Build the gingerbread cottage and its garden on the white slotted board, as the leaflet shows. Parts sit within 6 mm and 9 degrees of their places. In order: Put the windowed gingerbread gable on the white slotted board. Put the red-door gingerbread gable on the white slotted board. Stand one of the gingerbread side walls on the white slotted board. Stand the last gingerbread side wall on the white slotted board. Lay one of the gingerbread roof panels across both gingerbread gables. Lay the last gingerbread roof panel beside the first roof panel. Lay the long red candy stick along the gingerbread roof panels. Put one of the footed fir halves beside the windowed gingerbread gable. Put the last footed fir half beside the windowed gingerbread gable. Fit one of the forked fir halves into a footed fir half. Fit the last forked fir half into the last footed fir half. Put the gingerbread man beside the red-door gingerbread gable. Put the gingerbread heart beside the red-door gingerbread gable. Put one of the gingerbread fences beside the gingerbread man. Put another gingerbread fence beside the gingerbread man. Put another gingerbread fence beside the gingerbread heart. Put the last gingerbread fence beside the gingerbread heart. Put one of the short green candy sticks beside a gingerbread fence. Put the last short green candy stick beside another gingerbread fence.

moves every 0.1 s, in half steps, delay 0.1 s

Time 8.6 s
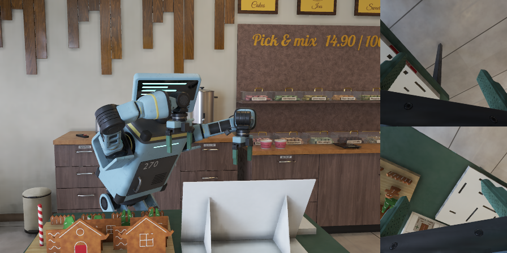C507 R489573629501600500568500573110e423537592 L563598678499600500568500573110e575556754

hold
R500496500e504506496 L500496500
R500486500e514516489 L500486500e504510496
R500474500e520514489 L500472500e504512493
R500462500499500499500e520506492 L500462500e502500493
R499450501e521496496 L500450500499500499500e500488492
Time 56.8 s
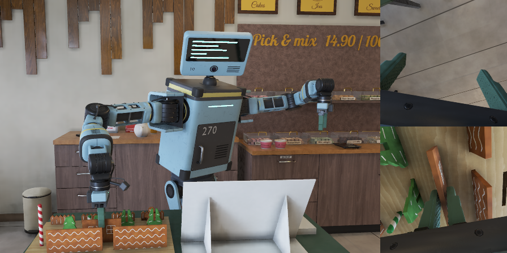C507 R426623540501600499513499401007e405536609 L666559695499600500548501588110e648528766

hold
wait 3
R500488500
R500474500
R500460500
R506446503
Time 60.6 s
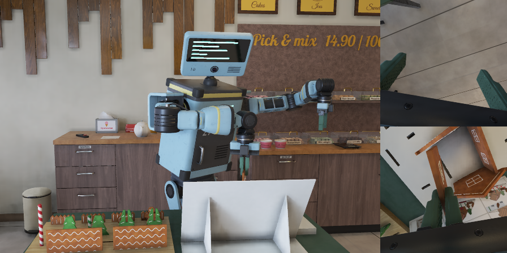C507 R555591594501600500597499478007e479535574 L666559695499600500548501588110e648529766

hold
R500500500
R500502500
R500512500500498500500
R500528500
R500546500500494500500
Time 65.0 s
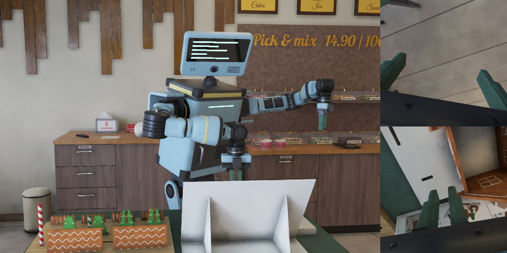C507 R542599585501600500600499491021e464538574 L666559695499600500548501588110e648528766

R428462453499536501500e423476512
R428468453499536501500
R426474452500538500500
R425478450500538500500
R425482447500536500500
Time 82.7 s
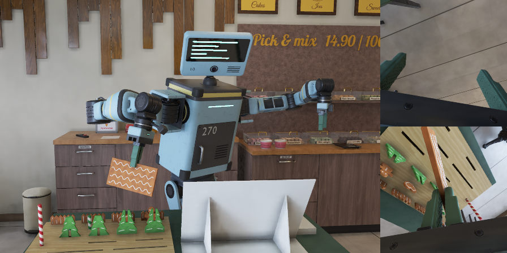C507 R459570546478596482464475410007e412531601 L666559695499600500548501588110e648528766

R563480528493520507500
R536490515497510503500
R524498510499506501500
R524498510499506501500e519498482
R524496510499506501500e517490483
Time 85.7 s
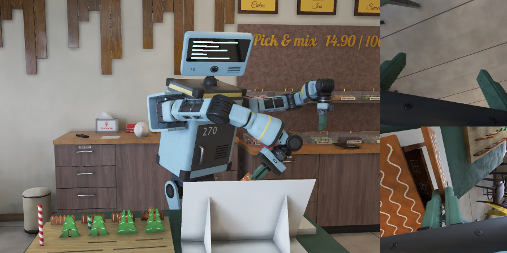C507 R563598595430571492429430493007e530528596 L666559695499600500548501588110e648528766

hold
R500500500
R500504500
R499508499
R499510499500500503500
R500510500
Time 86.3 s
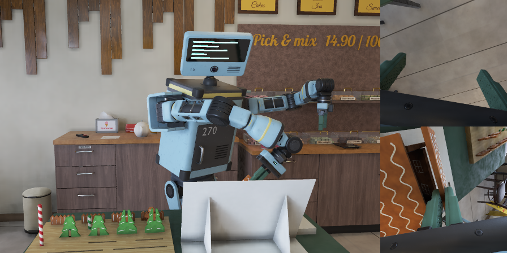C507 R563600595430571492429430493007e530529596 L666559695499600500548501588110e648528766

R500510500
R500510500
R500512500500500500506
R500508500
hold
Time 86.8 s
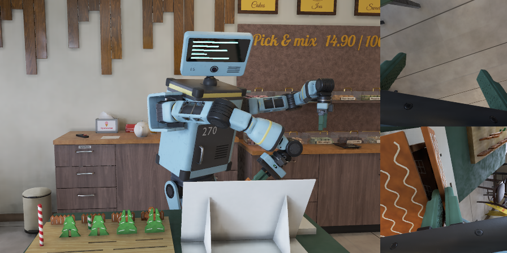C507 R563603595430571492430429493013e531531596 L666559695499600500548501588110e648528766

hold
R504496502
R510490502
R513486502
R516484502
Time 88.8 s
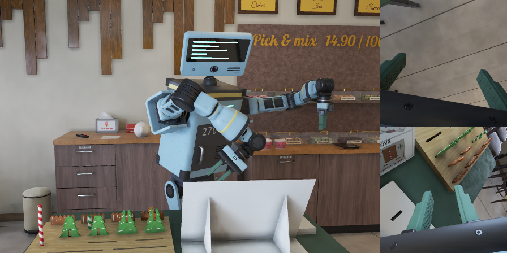C507 R516592576425565486435432535034e491512578 L666559695499600500548501588110e648528766

R398506465476516504500
R396506466476516504500e410510489
R396508466476516504500e404516492
R396510466476516504500e408512499
R396510466476516504500e404526503
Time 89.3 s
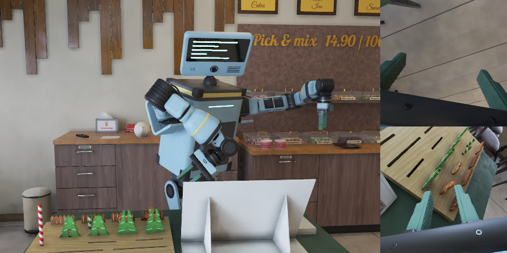C507 R487594566421559483444442559034e466514576 L666559695499600500548501588110e648529766

R399510466476514501500e394536510
R395514468476516504500e392546517
R397514468476516504500e402544525
R396514466474516502500e404544533
R397518468476514504500e407552539
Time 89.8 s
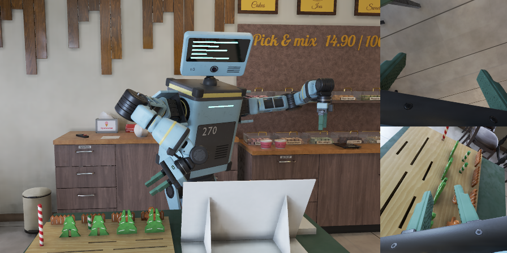C507 R458597557418554483456457579034e438525582 L666558695499600500548501588110e648528766

R397518468476514504500e417554543
R397520468476516504500e425546546
R396520466474516502500e439540547
R396522466476514504500e450528540
R397520468476514504500
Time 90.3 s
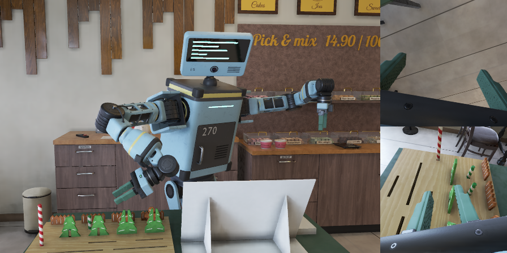C507 R429602548414548485470476592034e419537594 L666559695499600500548501588110e648528766

R400524468476514501500
R400524468476514501500
R400526468477514502500
R402530469482512501500
R409530471487506501500
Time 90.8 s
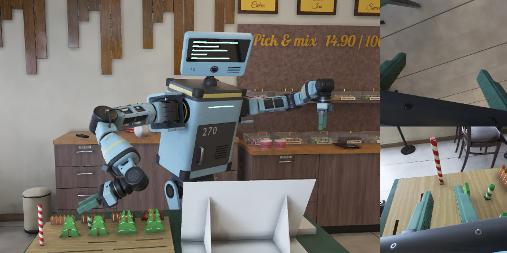C507 R401609540411543488484496599034e415539598 L666559695499600500548501588110e648529766

R420530474492502500500
R444524482
R469514488499500499500
R487508495
hold
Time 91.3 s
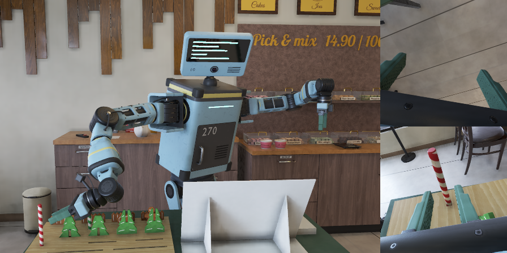C507 R384615535410543488487501599034e416540597 L666559695499600500548501588110e648529766

hold
R501500499
hold
hold
R501502499
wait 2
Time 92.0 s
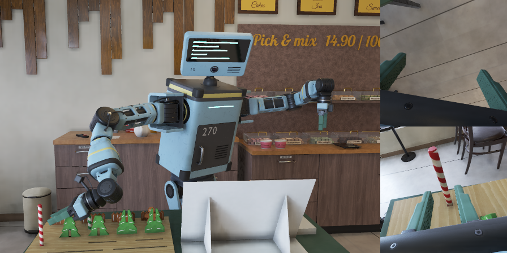C507 R384616535410543488487501599034e416540596 L666559695499600500548501588110e648529766

hold
R490504498
R480508497
R470512495
R468514495
R473510495
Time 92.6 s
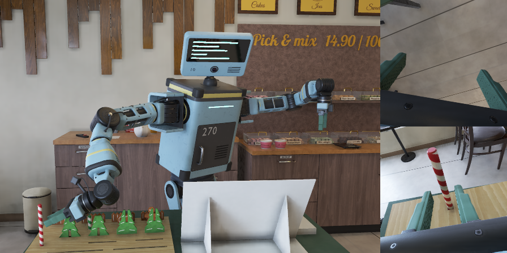C507 R379618534410543488487501599034e418540595 L666559695499600500548501588110e648529766

R484506498
R494504500
hold
hold
R499500499499500501475
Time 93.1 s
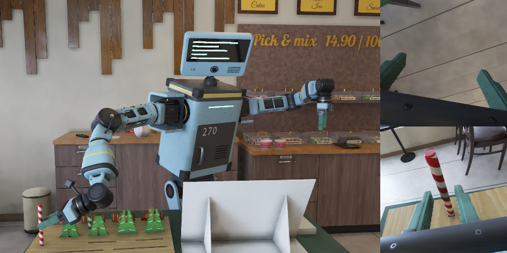C507 R377619534410543488487501599034e418541595 L666559695499600500548501588110e648529766

hold
R500500500
hold
hold
hold
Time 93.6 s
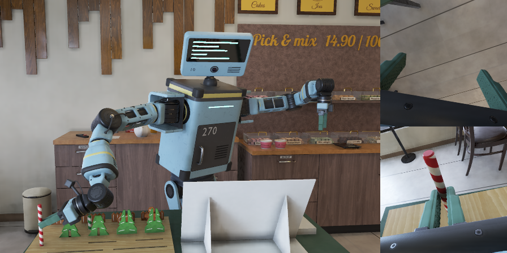C507 R376619534410542488487502599011e418541595 L666559695499600500548501588110e648529766

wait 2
R500488500
R500474500
R500460500
R504448502
R521446508501498499500
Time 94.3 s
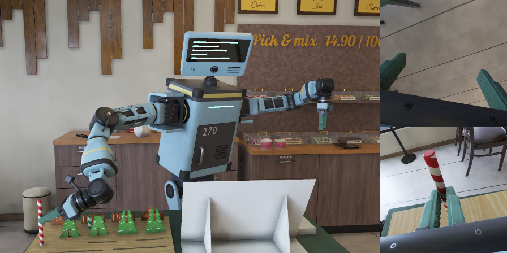C507 R377612534410542487487502599011e413539600 L666559695499600500548501588110e648529766

R544452514504496499500e471490528
R570458519507494496500
R591462523513490490500
R600468526517486486500
R604472528523482484500
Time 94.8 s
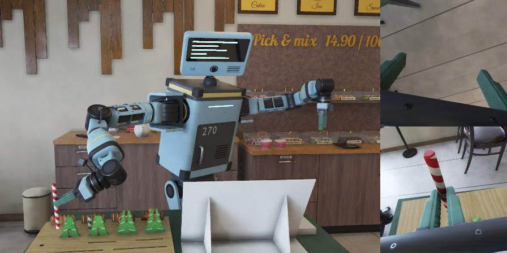C507 R394600538414549485480495598011e406537607 L666559695499600500548501588110e648528766

R604476528524480482500
R605478529523478481500
R605482529524478482500
R608484529526480481500
R608484529526480481500
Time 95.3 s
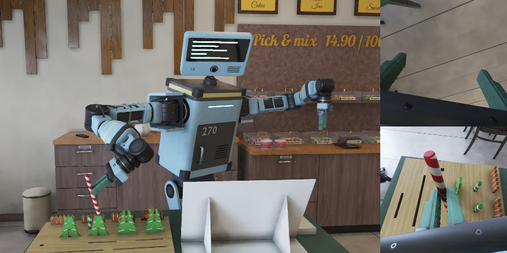C507 R423593547427566481459480589011e407536606 L666559695499600500548501588110e648528766

R610486531526480481500
R611488532526480481500
R611490532525478479500
R611492532525478479500
R612492534526480481500
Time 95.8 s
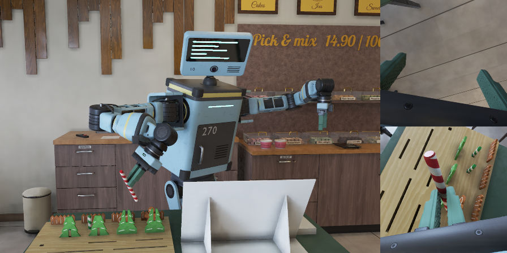C507 R452589555444582485437471572011e415535597 L666559695499600500548501588110e648528766

R612492534526480481500
R612494534526478481500e552484456
R612494534526478481500
R612494534525480479500
R611496535525480479500
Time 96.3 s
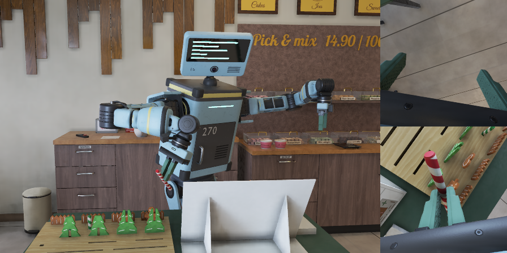C507 R483587565461592495419469550011e430532585 L666559695499600500548501588110e648529766

R611498535526480481500
R610498534526480481500
R611500535525480479500e570490472
R610502534525480479500e573490475
R610502534525478479500
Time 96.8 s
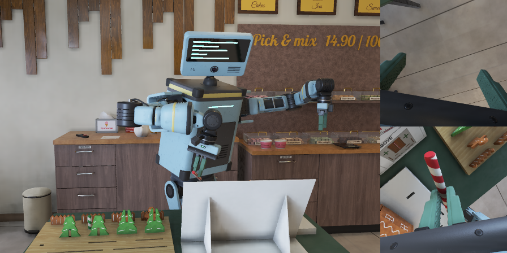C507 R513586575478597511407476526011e450529577 L666559695499600500548501588110e648529766

R609504537525478479500
R608506535523480481500
R608510535523480481500
R608510535523480481500
R607514534522482482500
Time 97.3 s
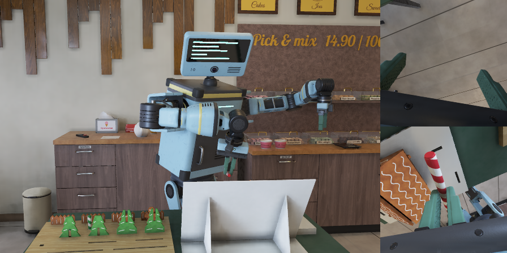C507 R543587585491595531401490502011e473533573 L666559695499600500548501588110e648529766

R604518534517486486500
R591524529510490490500
R574530523506494494500
R545532512
R517528503
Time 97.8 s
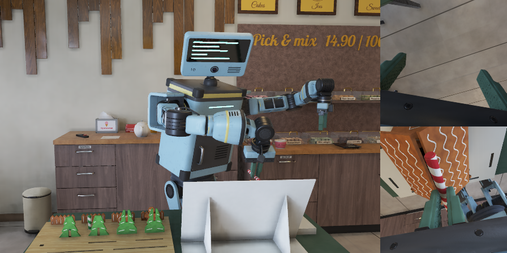C507 R568594593495591541401499490011e493539576 L666559695499600500548501588110e648529766

R501516499
hold
hold
hold
hold
hold
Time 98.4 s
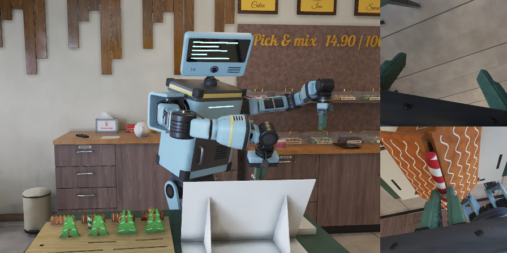C507 R569597593496591541400499490011e494540576 L666559695499600500548501588110e648529766

R499498501
R497498500
R499498499
hold
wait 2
R500504500501500499500
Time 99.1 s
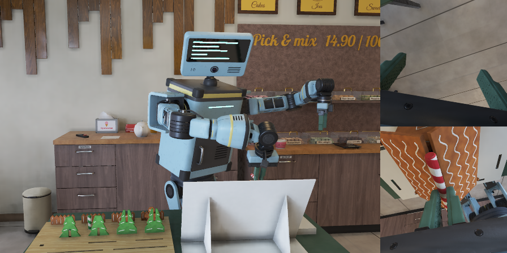C507 R568596593496591541400499490011e493540576 L666559695499600500548501588110e648529766

R501510499
R501512499
R501510499
R501510499
R500512500
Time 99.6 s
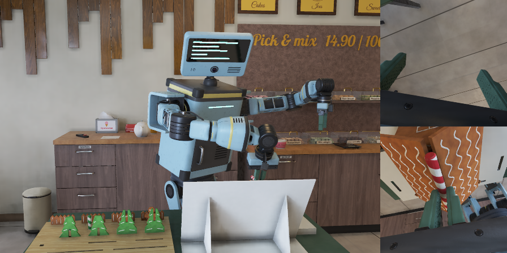C507 R569599592496591542400500491011e493542576 L666559695499600500548501588110e648529766

R500512500
R500510500500500500511
hold
hold
hold
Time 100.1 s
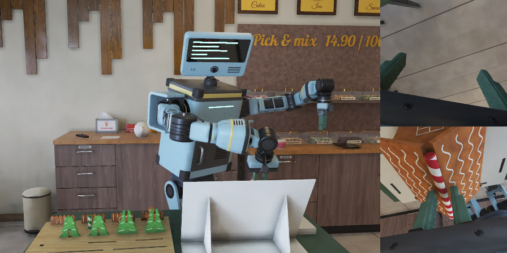C507 R569601592496591542400500491022e494543576 L666559695499600500548501588110e648529766

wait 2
R500486500
R499472499
R493460498
R482456495499498499500
R456466486497488497500
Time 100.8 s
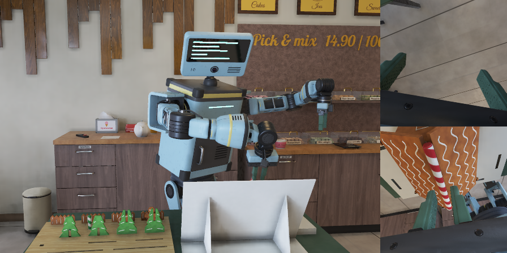C507 R567593592496591541401500490022e491539575 L666559695499600500548501588110e648529766

R431480480496478496500
R421490478494470494500
R421496478495466491500
R424500478495464491500
R427504478493464493506
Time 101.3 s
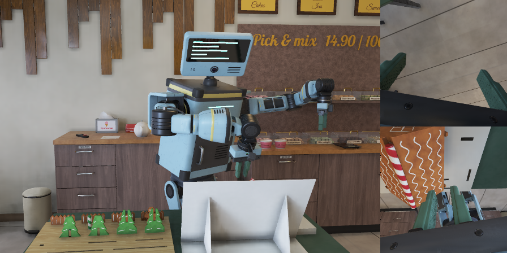C507 R546590586492594534407506463022e473537573 L666559695499600500548501588110e648529766

R426506477493464493500
R426506477493464493500
R426508477493464493500
R428508477493464493500
R428508477493464493500
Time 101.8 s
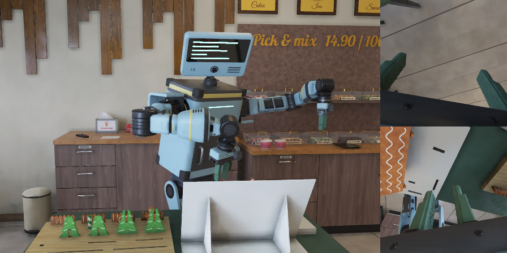C507 R526592579489596524427508433028e455537575 L666559695499600500548501588110e648529766

R427510478495464491500
R427512478495464491500
R428512477493464493500
R430512479493464493500
R430512479493464493500
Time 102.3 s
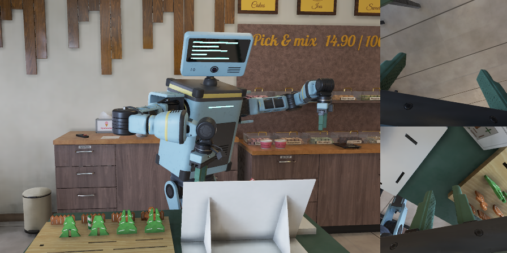C507 R506596573490599514455508411028e436537583 L666559695499600500548501588110e648529766

R428514477492464491500
R430516479493464490500
R430516479495464491500
R430518479493464493500
R431520480493464493500
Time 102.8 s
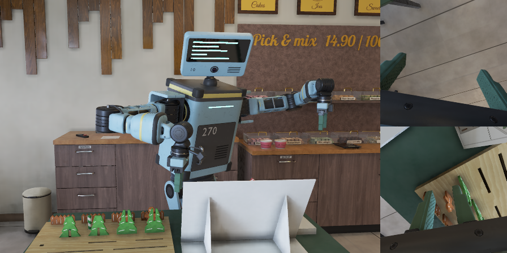C507 R486600567495600504488504401028e418536595 L666559695499600500548501588110e648529766

R431522480493466493500
R430530479495470491500
R433536479496478493500e462500542
R455534488497488497500e480504525
R483528494
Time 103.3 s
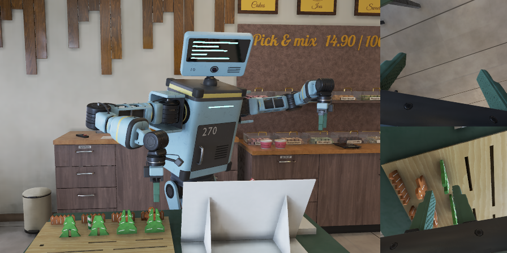C507 R469608561501600499512499401028e407535606 L666559695499600500548501588110e648529766

R496518498
hold
hold
hold
R499510501
R500522500
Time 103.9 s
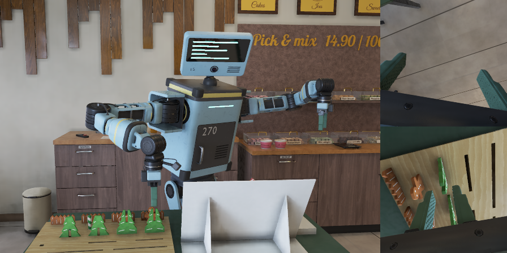C507 R469611561501600499512499401028e408535606 L666559695499600500548501588110e648528766

R500538500
R500550500
R500550500
R500542500
R500530500
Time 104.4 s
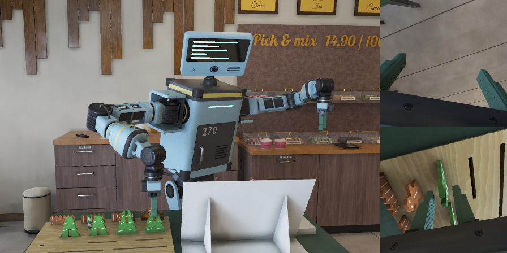C507 R469622561500600499512499401028e410536602 L666559695499600500548501588110e648528766

R500516500
hold
R500502500
R500500500500498500479
hold
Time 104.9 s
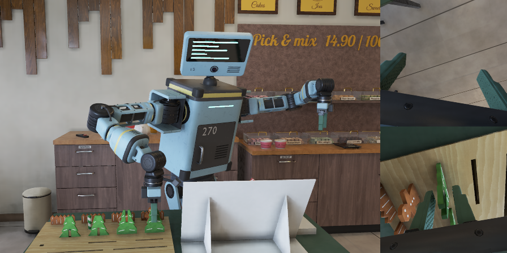C507 R469626561501600499512499401028e411536602 L666559695499600500548501588110e648528766

hold
hold
hold
hold
hold
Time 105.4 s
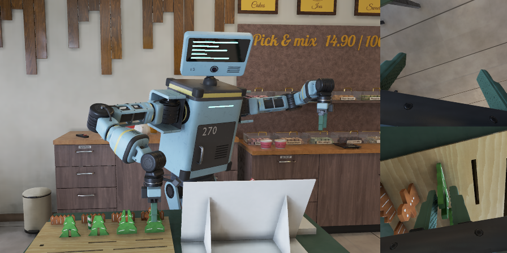C507 R469626561500600499513499401007e411536602 L666559695499600500548501588110e648528766

hold
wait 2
R500488500
R500474500
R500458500
R504444502
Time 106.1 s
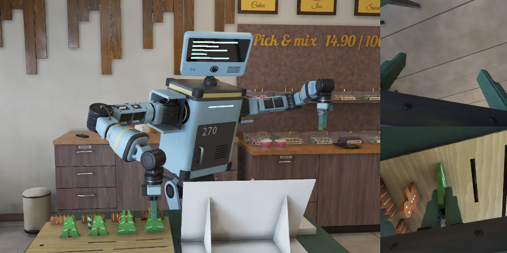C507 R468622561501600499513499401007e410535603 L666559695499600500548501588110e648528766

R521426505
R541416508
R558416511501502501500
R568420513
R573426516
